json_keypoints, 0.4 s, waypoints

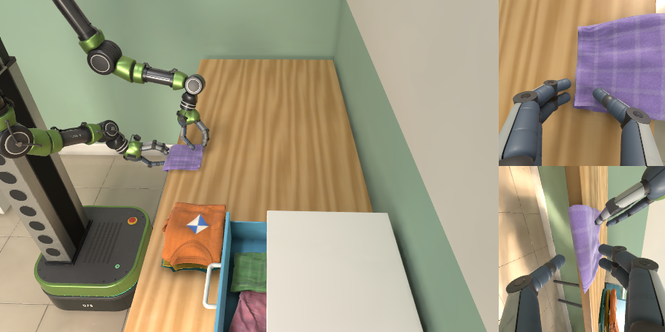R 418 31 783, 95 8 -32, 32 0 95, 49, tips 0 -34 146, 12 33 147, -12 33 146. L 551 82 807, 31 -48 -82, -93 0 -36, 32, tips 0 25 146, 12 -24 147, -12 -24 147. Base. Camera 804 -1090 1765, -3 74 -67, 100 3 -1
{"right": {"points": [304.1, 21.2, 820.8, 406.5, 31.1, 750.0, 428.5, 31.0, 815.8], "thumb": [0.0, -34.0, 145.5], "index": [11.5, 32.6, 146.5], "middle": [-11.5, 32.6, 146.2]}, "left": {"points": [513.3, 139.3, 905.1, 526.3, 82.1, 797.2, 575.2, 81.8, 815.9], "thumb": [0.0, 25.2, 145.7], "index": [11.5, -24.3, 146.7], "middle": [-11.5, -24.2, 146.5]}, "base": [0.0, 0.0, 0.000]}

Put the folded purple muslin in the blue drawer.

{"right": {"points": [332.1, 32.5, 823.8, 434.7, 36.0, 752.4, 457.0, 36.0, 819.3], "thumb": [0.0, -34.6, 145.5], "index": [11.5, 33.3, 146.5], "middle": [-11.5, 33.3, 146.2]}, "left": {"points": [513.3, 139.3, 904.4, 525.2, 82.1, 796.1, 576.3, 81.8, 815.7], "thumb": [0.0, 27.5, 146.2], "index": [11.5, -24.6, 146.4], "middle": [-11.5, -24.5, 146.4]}, "base": [-0.1, 0.0, 0.000]}
